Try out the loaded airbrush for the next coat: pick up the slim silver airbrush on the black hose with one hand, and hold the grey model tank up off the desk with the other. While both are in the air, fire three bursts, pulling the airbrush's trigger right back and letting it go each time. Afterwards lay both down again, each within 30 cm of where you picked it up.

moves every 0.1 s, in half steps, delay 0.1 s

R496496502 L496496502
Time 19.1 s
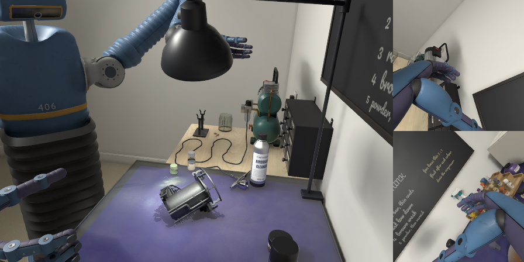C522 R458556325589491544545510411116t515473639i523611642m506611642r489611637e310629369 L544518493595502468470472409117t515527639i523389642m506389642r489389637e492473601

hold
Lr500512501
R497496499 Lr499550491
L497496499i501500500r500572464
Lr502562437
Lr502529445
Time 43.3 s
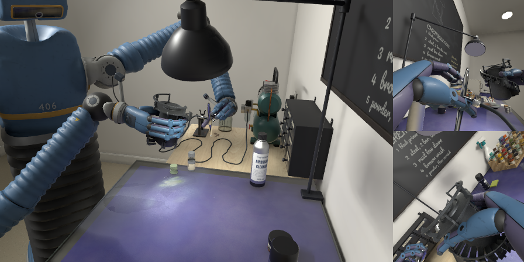C522 R487565444590509542540516410070t516498644i523586642m506579643r489588638e353635388 L513579475441524423454568557060t514491645i525418642m505415642r490464557e503503613

R519486542509500482500e526530554 L469462505473506530500t502463499i495526494m502527493
R536500542e536518549 L471464504474506529500
R544506542e543504539 L471464504475506526500
R548512540e543478505 L474472502480504522500
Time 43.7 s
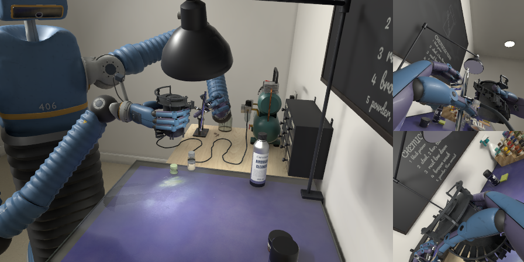C522 R491561452591494542542516411070t516498644i523586642m506579643r489588638e358641399 L507570476435496424442567546060t514491645i525418642m505415643r490464557e506510614

R545510540e542452476 L480480501485502515500
R536506531e535450473 L488486499492502506500
R523504522e526466484
R508500512t499519502e515484494 L496494502498500501500
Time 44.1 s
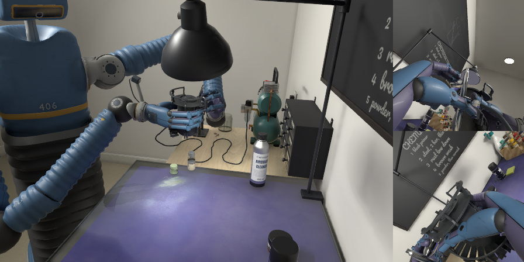C522 R501564460591494542542516411070t516498644i523586642m506579643r489588638e366634397 L503565477435481426435565540060t514491645i525418642m505415643r490464557e507515614

R502496504
L498496501500500500500
hold
hold
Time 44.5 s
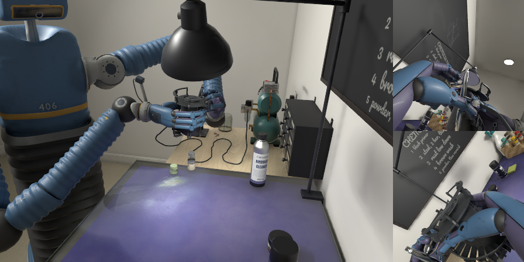C522 R503564462591494542542516411071t514497644i523586642m506579643r489588638e367632396 L503565477435480427435565540060t514491645i525418642m505415643r490464557e507516614

hold
R505500504502496499500e503490492
R513502507502492499500e503478480
R519504510503492496500e509468473
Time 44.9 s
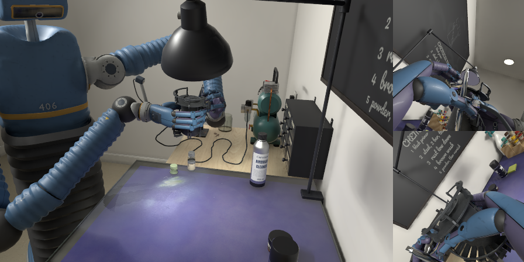C522 R503564462590494543543517411071t514497644i523586642m506579643r489588638e367632395 L503565477435480427435565540060t514491645i525418642m505415643r490464557e507516614

R522506511502492499500e511474483
R521504514502494499500e516480492
R515500517e519478497
R513500516t501519503i499484499r500495499e520474494
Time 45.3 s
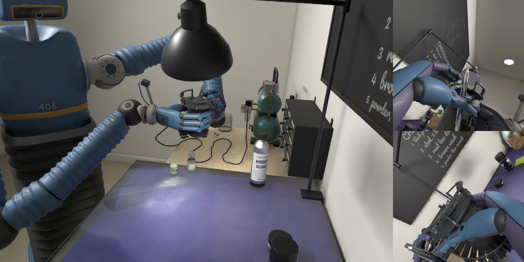C522 R508566464588492548548518414071t514497644i523586642m506579643r489588638e369626391 L504565477435480427435565540060t514491645i525418642m505415643r490464557e507516614

R509498513e520474494
R503498510e514484497
Lt503464499
hold
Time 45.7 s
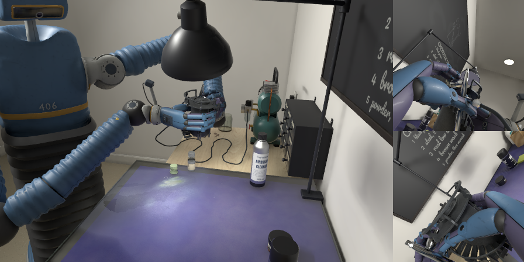C522 R510567467587492548548518414069t515499644i523587642m506579643r489588638e371622389 L504565477435480427435565540060t514491645i525418642m505415643r490464557e507515614

hold
R497514506e503494496 Li495527495m503526494
R495532507e493504499
R495542507e488532520
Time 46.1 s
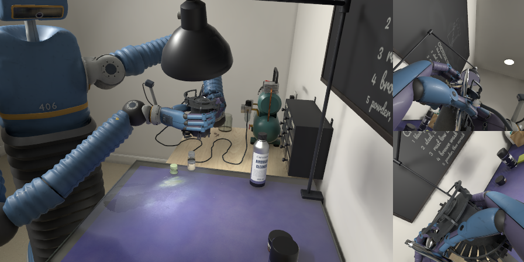C522 R510568467587492548549518414069t517499644i522587642m506579643r489588638e371621388 L504565477435480426435565540061t515493645i525419642m505416643r490464557e507515614

R495542507e485546528 Lt502461500i495524494m502523494
R495540507t490518502i500482499r501496500e484546531
R494534505t489524502i500483498m500495497r500496500e485540528 L494486497t505454499i498521494m500522492
R496526505e490528521
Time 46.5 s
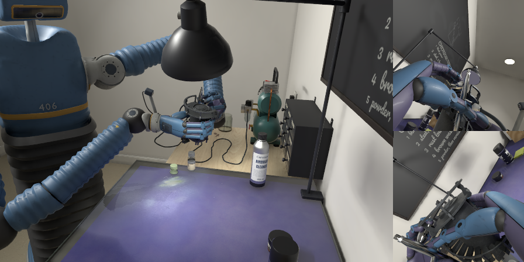C522 R509574468587491548549519415068t530500645i522587642m506577643r490584637e368628392 L504567477435480426435564540061t510496645i523422643m505418643r490464557e507516614

Rt486523503r500496499
hold
hold
Rr500496500
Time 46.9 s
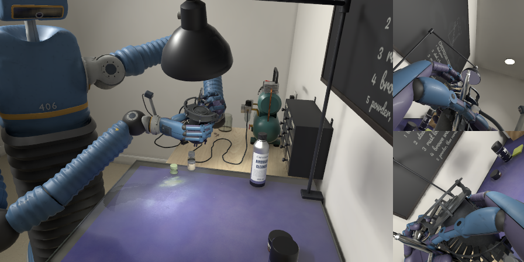C522 R509576468587491548549520415064t535503645i522588641m506576641r490582637e367631394 L504567477435480426435564540060t507496644i524424642m503418642r490464557e508516614

hold
hold
R502494499
R505476497e521462480
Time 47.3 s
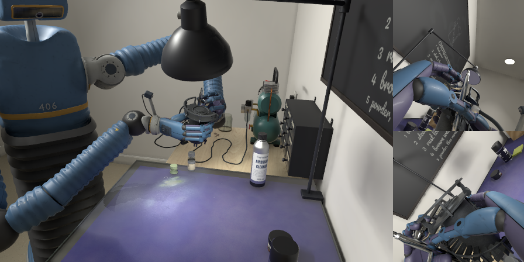C522 R509576468587490548549520415064t535504645i522588641m506576641r489582637e367631394 L504567477435480426435564540060t507496644i524424642m503418642r490464557e508516614

R506464499e529432460
R505464497t489521501m500497499r500495499e529422456
R504476498t495521501r500495499e520448474 Lt505457499
Rt500522501r500495499e512484496
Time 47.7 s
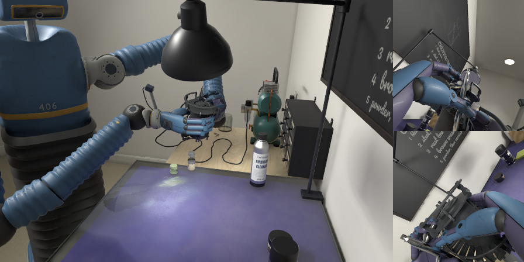C522 R510570468587491548549519415065t524502646i522587641m506577641r489584638e371620387 L504565477435480426435564540059t510492645i525421642m503415642r490464557e507516614

R497512504t503522502i499483499r500495499e498524519 Lt504460498i496523494m502527493
R496528505t504523502e490542528
R494538505e483556536
R493538504e482564543
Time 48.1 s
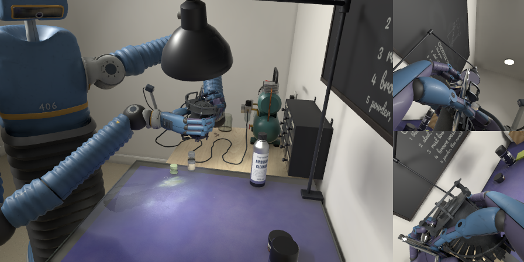C522 R510572468587491548549518415066t531502645i521588641m506577641r489583637e370622388 L504566477435480426435565540059t509492645i526421642m504415642r490464557e507516614

R493536504t492521502i500482499r500496500e483552536
R494532501t487521503i500481499e486532521 Li496520495m502524493
R496524500t478521503i501482499r501496500e491514509 Lt508455499
hold
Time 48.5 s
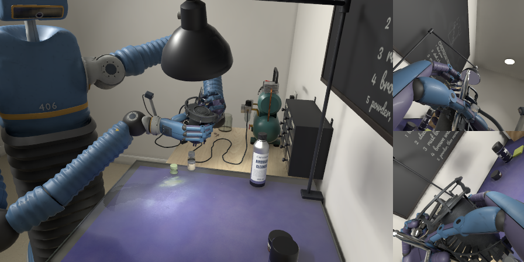C522 R509577468587491548549519415064t542503644i521588641m506576641r489579637e367631394 L503566477435480426435564540060t507494644i525423642m503417642r490464557e507516614

hold
hold
R500494500e507490496
R504474498e520462478
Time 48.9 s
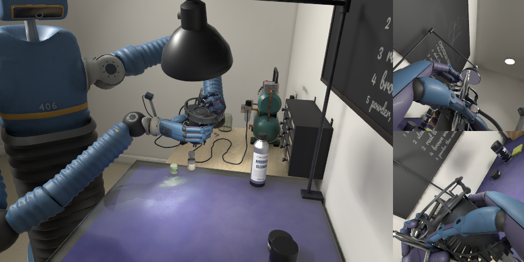C522 R509577468587491548549520415064t541503644i522588641m506576641r490579638e367632394 L504567477435480426434564540059t506494644i524423642m503417642r490464557e508516614

R506460499e530434462
R506460499t486521502r500495499e530424458
R504472500t493521502r500495499e523446475
R501492502t500522502
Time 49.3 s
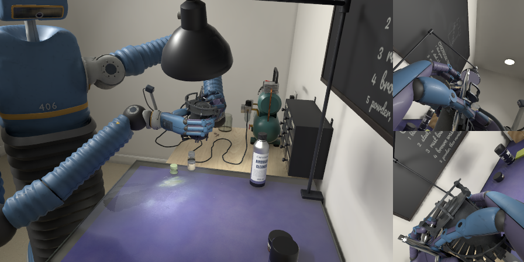C522 R510570468587491548549519415066t526502645i522588641m506577641r489583638e371620388 L504565477435480426435564540059t509492645i525421642m504416642r490464557e507515614

R497512504t504522502i499482499r500494499 Lt505459499i496522495
R496526505t505522502e491540525
R493536504e484562540
R493538504e483556536
